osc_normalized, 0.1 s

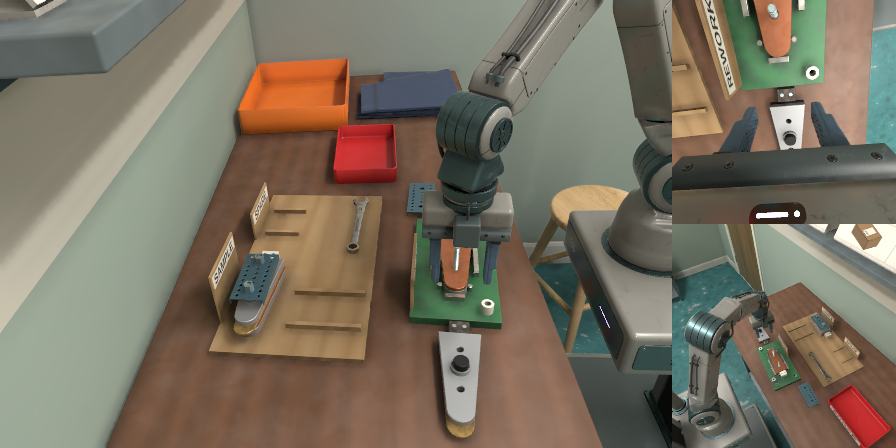R 431 229 111, 0 0 -100, -100 9 0, 60. Base. Camera 525 823 617, 11 -81 -58, -99 -8 -7

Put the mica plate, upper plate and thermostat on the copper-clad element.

[0.010, 0.143, -0.002, 0.000, 0.000, 0.000, -0.09, 0.000, 0.000, 0.000]
